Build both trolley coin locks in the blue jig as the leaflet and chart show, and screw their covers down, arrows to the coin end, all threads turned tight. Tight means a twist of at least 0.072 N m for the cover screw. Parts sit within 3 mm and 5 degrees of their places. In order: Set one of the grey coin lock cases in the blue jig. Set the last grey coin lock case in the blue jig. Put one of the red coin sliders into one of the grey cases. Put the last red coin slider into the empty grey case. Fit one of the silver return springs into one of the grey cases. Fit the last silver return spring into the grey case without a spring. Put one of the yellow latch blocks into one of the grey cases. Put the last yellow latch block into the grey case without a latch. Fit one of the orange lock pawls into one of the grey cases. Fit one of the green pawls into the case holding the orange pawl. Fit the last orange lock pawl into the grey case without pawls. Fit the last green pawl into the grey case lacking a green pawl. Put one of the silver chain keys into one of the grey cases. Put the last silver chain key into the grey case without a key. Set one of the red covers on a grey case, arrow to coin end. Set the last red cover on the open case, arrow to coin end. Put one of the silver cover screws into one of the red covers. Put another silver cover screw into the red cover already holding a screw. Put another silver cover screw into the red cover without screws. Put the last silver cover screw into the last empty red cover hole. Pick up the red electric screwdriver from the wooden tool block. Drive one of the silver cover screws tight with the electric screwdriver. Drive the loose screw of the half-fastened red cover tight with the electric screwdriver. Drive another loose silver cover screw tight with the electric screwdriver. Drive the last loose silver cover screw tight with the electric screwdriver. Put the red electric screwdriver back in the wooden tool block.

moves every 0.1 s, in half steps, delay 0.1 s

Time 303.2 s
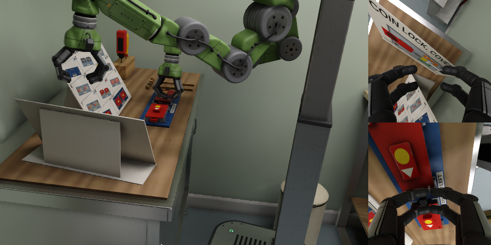C524 R491636622493598480595500470003t518490631i518509631m482506630r482494630e570593646 L432583507487599495408486463045t518531631i518470631m482470631r482529630e507553534

R503502501
R503502501
Ri500494497m500496498r500503498
Rt500503498i500496498m500498499r500502499
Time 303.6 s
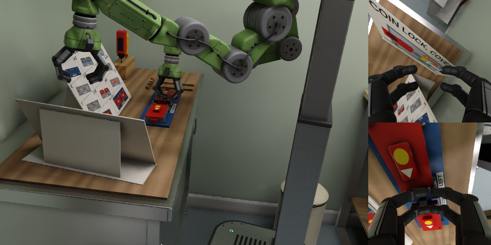C524 R491637622493598480595500470003t518491631i518509631m482507630r482493630e570593646 L432583507487599495408486463045t518531631i518470631m482470631r482529630e507553534

hold
Rr500502499
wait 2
Rt500502499i500498499m500499499r500501499
Rt500501500i500499500m500499500r500501500
Rt500499500i500501500m500501500r500499500
Rt500498500i500502500m500502500r500498500
Rt500497500i500503500m500503500r500497500
Rt500496500i500504500m500505500r500495500
Ri500504499m500506500r500494500
hold
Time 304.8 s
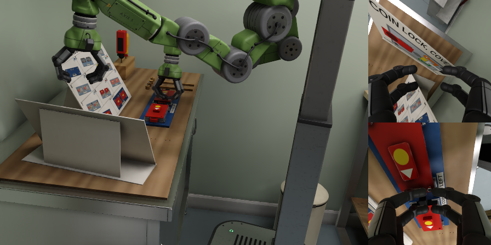C524 R491637622493598480595500470011t518486631i518513631m482512630r482489630e570593646 L432583507487599495408486463045t518531631i518470631m482470631r482529630e507553534

hold
hold
R503496501m500501501
R503490501
R503482501
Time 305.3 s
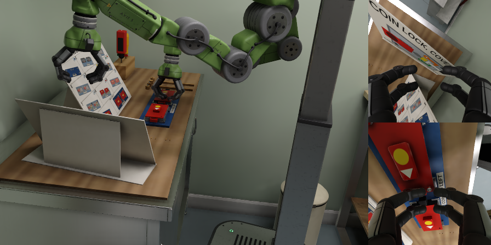C524 R491637622493598480595500470013t518486631i518515630m482514630r482486630e570593646 L432583507487599495408486463045t518531631i518470631m482470631r482529630e507553534

R503476501
R504472501
R504470501
R503474501
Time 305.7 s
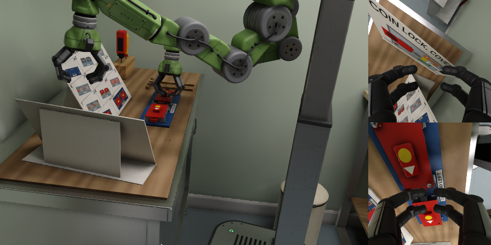C524 R491632622493598480595501470013t518486631i518515630m482515631r482486630e569591646 L432583507487599495408486463045t518531631i518470631m482470631r482529630e507553534

hold
hold
hold
R497498516500502500500
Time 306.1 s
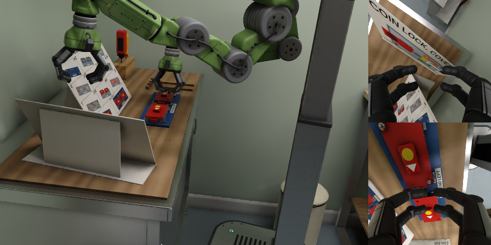C524 R491630622493598480595500470013t518486631i518515630m482515631r482486630e569590646 L432583507487599495408486463045t518531631i518470631m482470631r482529630e507553534

R490500531500506500500
R478500552500510500500
R471500567500512500500
R461498583500516500500
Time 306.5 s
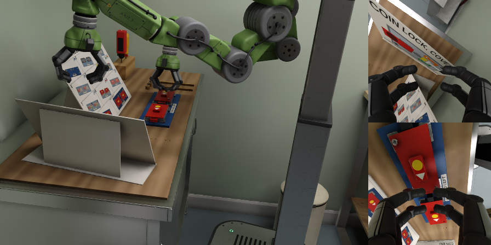C524 R486630631493598481593500464013t518486631i518515630m482515631r482486630e566589648 L432583507487599495408486463045t518531631i518470631m482470631r482529630e507553534

R453498597502522499500
R450498606502526499500
R449500609501526502500
R450504606501526502500
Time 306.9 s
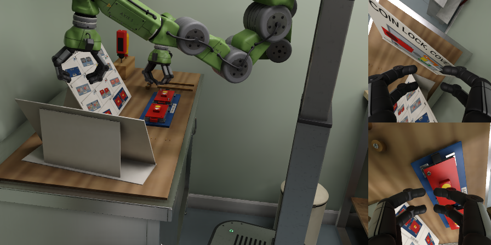C524 R476630652490598482586499449013t518486631i518515630m482515631r482486630e557587655 L432583507487599495408486463045t518531631i518470631m482470631r482529630e507553534

R454508603501524502500
R460512590501520502500
R465516576501516502500
R475516555501510502500
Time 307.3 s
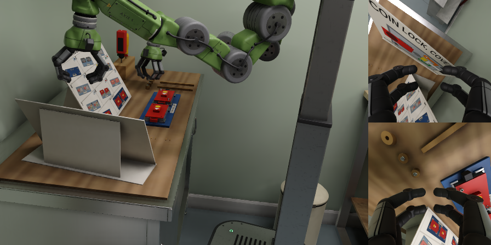C524 R466633670488598483578499438013t518486631i518515630m482515631r482486630e548585663 L432583507487599495408486463045t518531631i518470631m482470631r482529630e507553534

R483514538503506501500
R494508519
R500502506501502502500
hold
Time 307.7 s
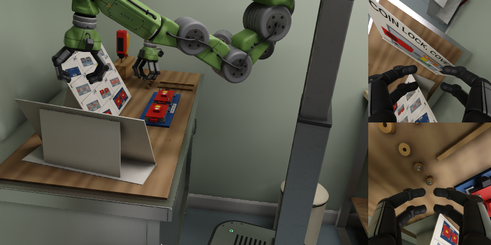C524 R464635676487598484576500435013t518486631i518515630m482515631r482486630e546585665 L432583507487599495408486463045t518531631i518470631m482470631r482529630e507553534

R504498501
hold
hold
R504510501
R504520499
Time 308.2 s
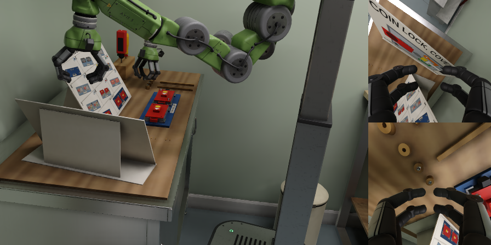C524 R464635676487598484576500435013t518486631i518515630m482515631r482486630e546585665 L432583507487599495408486463045t518531631i518470631m482470631r482529630e507553534

R504528499
R504526499
R504520501
R504516501
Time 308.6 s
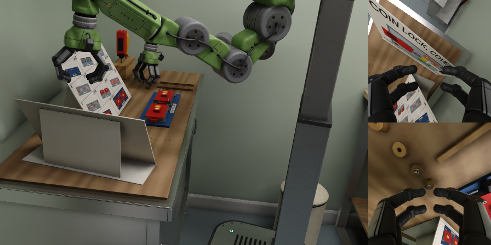C524 R464640675487598484576500435013t518486631i518515630m482515631r482486630e547588664 L432583507487599495408486463045t518531631i518470631m482470631r482529630e507553534

hold
hold
hold
hold
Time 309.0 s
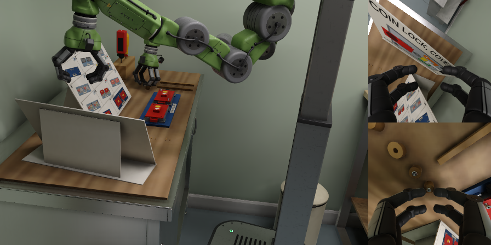C524 R464642675487598484576500435013t518486631i518515630m482515631r482486630e547589664 L432583507487599495408486463045t518531631i518470631m482470631r482529630e507553534

R503498501500498500500t500503500i500498501m500497500r500502501
Rt500505500i500495501m500495500r500504501
Ri500495500r500505500
Rt500504500i500495500m500495500r500505500
Rt500504500i500494500m500495500r500505500
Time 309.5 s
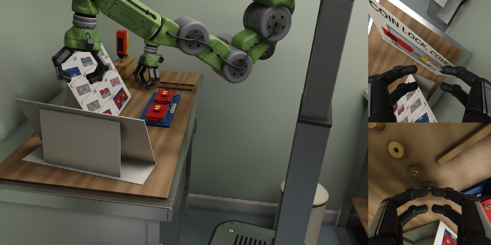C524 R464642675487598484577500436004t518491631i518510631m482510631r482490631e547588664 L432583507487599495408486463045t518531631i518470631m482470631r482529630e507553534

Rt500501500i500497500m500495500r500505500
Rt500500499i500497498m500498499r500501499
Rt500502497i500494496m500497497r500503497
Rt500504496i500494495m500496496r500504496
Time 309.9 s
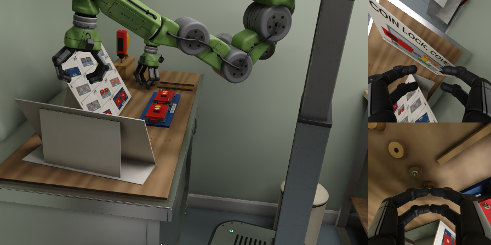C524 R464642675487598484577500436003t518490631i518509631m482507630r482493630e547588664 L432583507487599495408486463045t518531631i518470631m482470631r482529630e507553534

Rt500505497i500493496m500495497r500505497
hold
hold
R503492501
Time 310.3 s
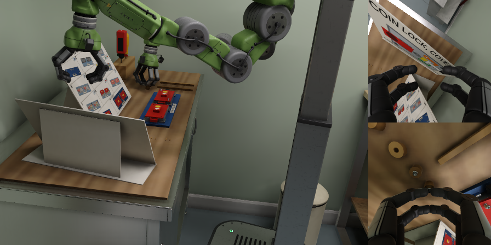C524 R464642675487598484577500436003t518491631i518509631m482506629r482494629e547588664 L432583507487599495408486463045t518531631i518470631m482470631r482529630e507553534

R503484501
R503478501
R503476497500502500500
R505470483500510500500
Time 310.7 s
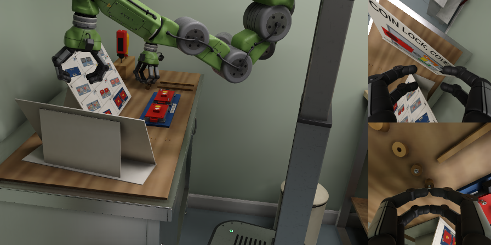C524 R464638675487598484576500435003t518491631i518509631m482506629r482494629e546587664 L432583507487599495408486463045t518531631i518470631m482470631r482529630e507553534

R507462466502520499500
R510466437501534497500e512498466
R513476409501548497500e516506454
R516488388501562497500
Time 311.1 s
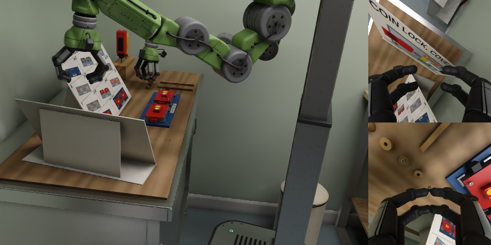C524 R465632663485598489560500420003t518491631i518509631m482506629r482494629e550587658 L432583507487599495408486463045t518531631i518470631m482470631r482529630e507552534

R519496379501572497500
R521498378501576497500
R521500378500578500500
R522500382499574503500
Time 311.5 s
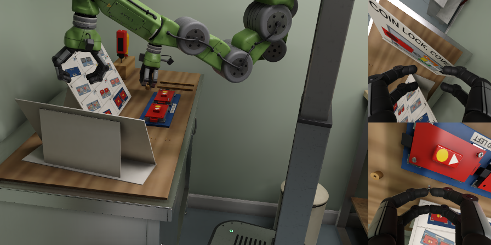C524 R469631641483598498519501402003t518491631i518509631m482506629r482494629e553591649 L432583507487599495408486463045t518531631i518470631m482470631r482529630e507552534

R522500388499566504500
R520502406499550504500
R516504424497536503500
R513512451499522503500
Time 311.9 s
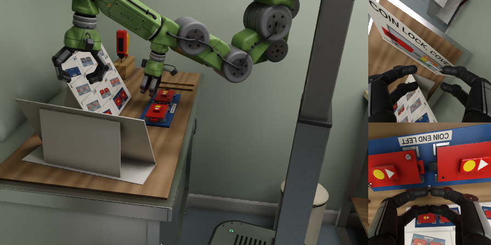C524 R472632620480598506477501403003t518491631i518509631m482506630r482494629e555594638 L432583507487599495408486463045t518531631i518470631m482470631r482529630e507552534

R508514474498510501500
R505510490
R502502499498500501500
R503500501
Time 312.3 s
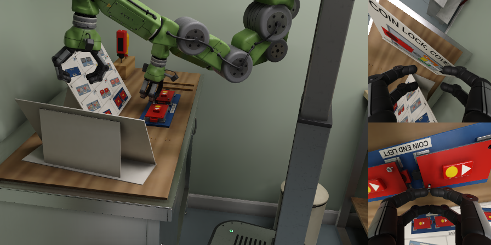C524 R473634615480598506470500405003t518491631i518509631m482506630r482494629e556596635 L432583507487599495408486463045t518531631i518470631m482470631r482529630e507552534

hold
hold
R503500501
R503502501
R503504501
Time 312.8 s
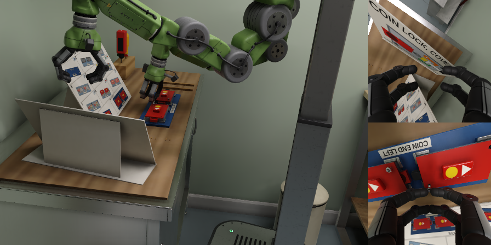C524 R473635615480598506470500405003t518491631i518509631m482506629r482494629e556596635 L432583507487599495408486463045t518531631i518470631m482470631r482529630e507552534

R503504501
R503504501
R503504501
hold
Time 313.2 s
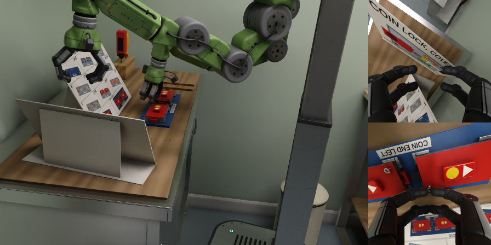C524 R473636615480598506470500405003t518491631i518509631m482506629r482494629e556596635 L432583507487599495408486463045t518531631i518470631m482470631r482529630e507552534

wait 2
R505498502
hold
R504498501
hold
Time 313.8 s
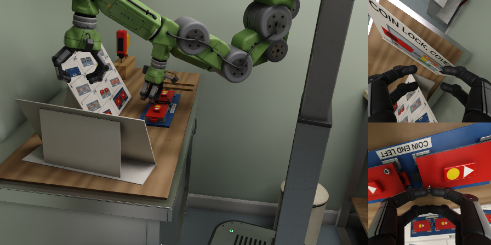C524 R474636615480598506470500405003t518491631i518509631m482506629r482494629e556597635 L432583507487599495408486463045t518531631i518470631m482470631r482529630e507552534

hold
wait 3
R503500501
hold
R503502501
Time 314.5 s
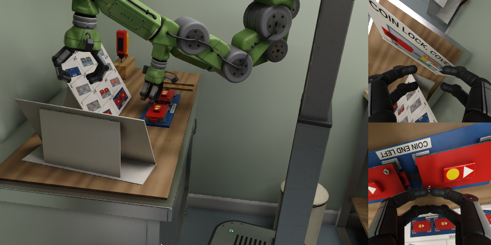C524 R474636614480598506470500405003t518491631i518509631m482506629r482494629e556597635 L432583507487599495408486463045t518531631i518470631m482470631r482529630e507552534

hold
hold
hold
R503500501
R503502501
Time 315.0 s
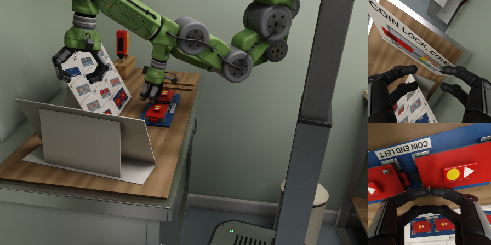C524 R474637614480598506470500405003t518491631i518509631m482506629r482494629e556597635 L432583507487599495408486463045t518531631i518470631m482470631r482529630e507552534

R503502501
R503502501
hold
hold
hold
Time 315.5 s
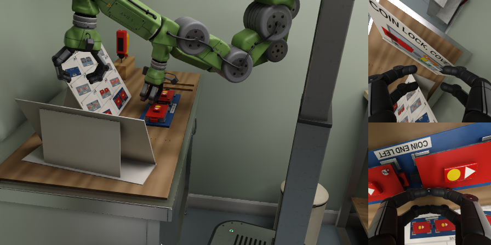C524 R474637615480598506470500405003t518490631i518509631m482506630r482493630e556597635 L432583507487599495408486463045t518531631i518470631m482470631r482529630e507552534

Rt500502499i500496498m500498499r500502499
Rt500500501i500499500m500499500r500501500
Rt500499500i500501500m500501500r500499500
Rt500498500i500502500m500502500r500498500
Rt500497500i500503500m500503500r500497500
Rt500496500i500504500m500503500r500497500
Ri500504500m500506500r500495500
Rr500495500
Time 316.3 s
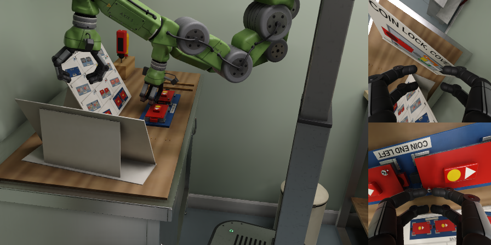C524 R474637614480598506470500405010t518487631i518512631m482509630r482490630e556597635 L432583507487599495408486463045t518531631i518470631m482470631r482529630e507552534

Rr500496501
Rm500502501
R503496501
R503490501
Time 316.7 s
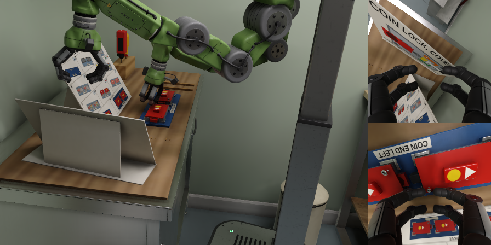C524 R474637614480598506470500405013t518486631i518515631m482514630r482486631e556597635 L432583507487599495408486463045t518531631i518470631m482470631r482529630e507552534

R503482501
R503474501
R503470501
R503468501
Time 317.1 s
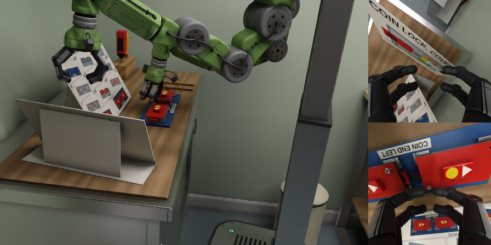C524 R474634614480598506470500405013t518486631i518515631m482514631r482486631e556595635 L432583507487599495408486463045t518531631i518470631m482470631r482529630e507552534

R503476501
hold
hold
hold
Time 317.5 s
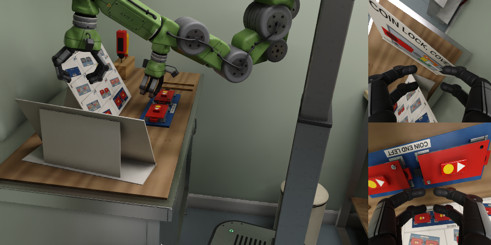C524 R473630614480598506470500405013t518486631i518515631m482514631r482486631e555594635 L432583507487599495408486463045t518531631i518470631m482470631r482529630e507552534

R502498516500496500500
R499498534500492500500
R496500556499482498500
R492498575499474498500
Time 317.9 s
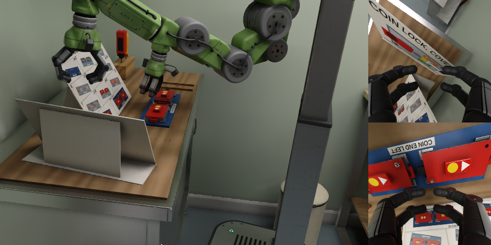C524 R473630617480598506473500404013t518486631i518515631m482514631r482486631e555594636 L432583507487599495408486463045t518531631i518470631m482470631r482529630e507552534

R491500594501460496500
R487500608501450496500
R487498619501440497500
R487498621500434500500
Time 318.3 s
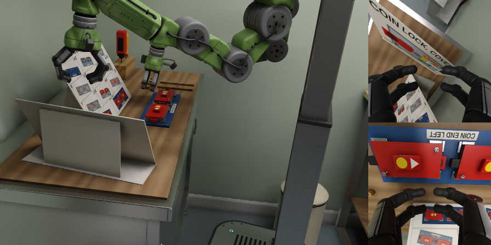C524 R471630635482598500499500400013t518486631i518515631m482514631r482486631e555593644 L432583507487599495408486463045t518531631i518470631m482470631r482529630e507552534

R490498622500432500500
R490498622498432501500
R491502620499436503500
R494508615499442504500
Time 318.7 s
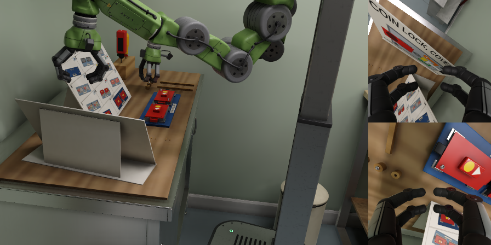C524 R467630659484598491544499410013t518486631i518515631m482514631r482486631e551589656 L432583507487599495408486463045t518531631i518470631m482470631r482529630e507552534

R495514599499454504500
R496516584499464504500
R498516560501476502500
R500514542501484502500
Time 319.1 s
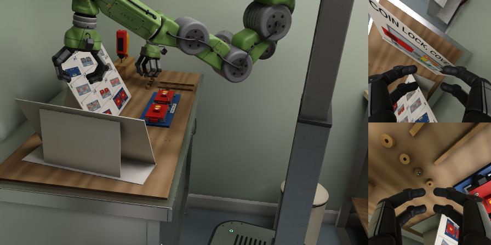C524 R465633682486598484573499432013t518486631i518515631m482514631r482486631e546585668 L432583507487599495408486463045t518531631i518470631m482470631r482529630e507552534

R501506521
Re501488502
hold
R504500499
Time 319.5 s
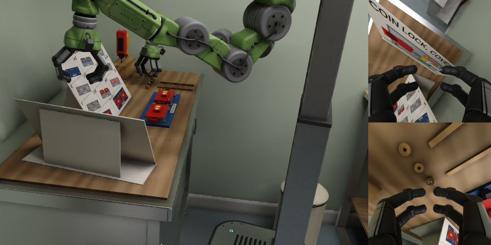C524 R465634686487598484576500435013t518486631i518515631m482514631r482486631e546584669 L432583507487599495408486463045t518531631i518470631m482470631r482529630e507552534

R504502501
R504510501
R504520499
R504526499
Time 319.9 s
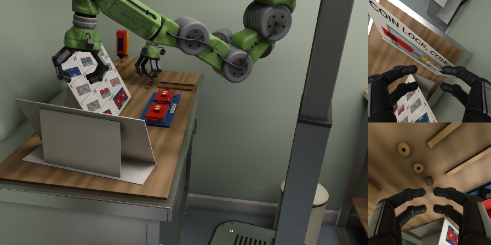C524 R465636685487598484576500435013t518486631i518515631m482514631r482486631e546585669 L432583507487599495408486463045t518531631i518470631m482470631r482529630e507552534

R502526499
R503520501
R503514501
R503508501
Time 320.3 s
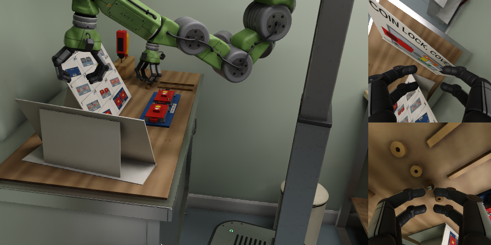C524 R465641685487598484576500435013t518486631i518515631m482514631r482486631e546586669 L432583507487599495408486463045t518531631i518470631m482470631r482529630e507552534

R503502501
hold
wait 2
Rt500506500i500494500m500495500r500505500
hold
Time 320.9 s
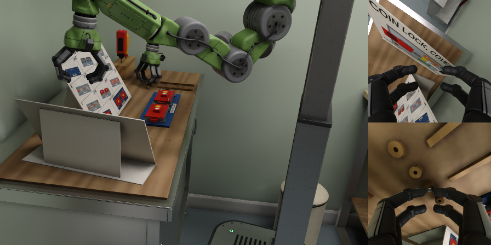C524 R465642685487598484576500435013t518486631i518515631m482514631r482486631e546587669 L432583507487599495408486463045t518531631i518470631m482470631r482529630e507552534

R503498501502500499500m500495500r500505500
Rt500504500i500494500m500495500r500505500
Rt500499500i500499499m500495500r500505500
Rt500500499i500498498m500499499r500501499
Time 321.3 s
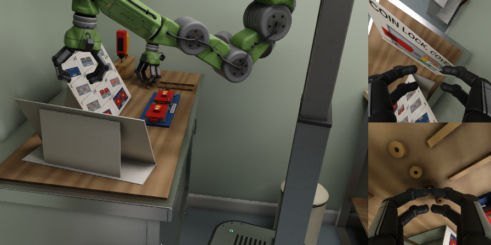C524 R465641685487598485576500435003t518491632i518510632m482508631r482492631e546587669 L432583507487599495408486463045t518531631i518470631m482470631r482529630e507552534

Rt500502497i500495496m500497497r500503497
Ri500494497m500496497r500504497
Rt500504498i500493497m500495497r500505497
R503496501
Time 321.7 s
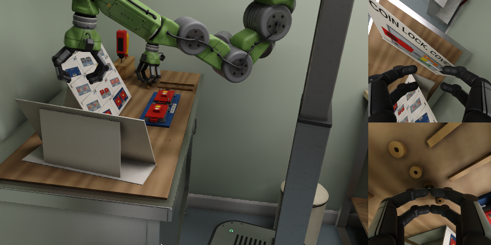C524 R465642685487598485576500435003t518490630i518509631m482507630r482493629e546587669 L432583507487599495408486463045t518531631i518470631m482470631r482529630e507552534

R504490501499500503500
R504484501
R504478501
R504472499500498500500
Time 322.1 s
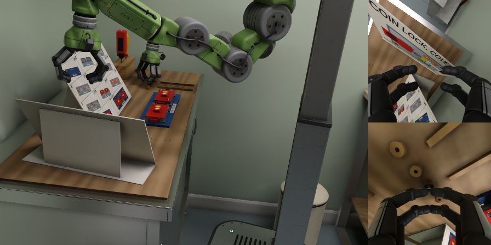C524 R465640685486598485576501435003t518490631i518509631m482506629r482494629e547586669 L432583507487599495408486463045t518531631i518470631m482470631r482529630e507552534

R505460485500494500500
R508448468500490500500
R516452431500486500500
R523464401501482497500
